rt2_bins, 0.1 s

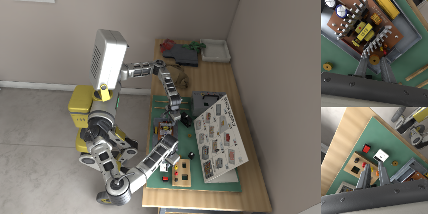R 382 -254 964, 0 0 -100, -76 66 0, 19. L 420 77 872, 0 0 -100, -49 87 0, 29. Base. Camera 310 -742 1988, 2 64 -76, 100 3 5

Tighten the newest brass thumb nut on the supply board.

0 128 128 128 128 128 128 212 128 128 128 128 128 172 171 128 128 128
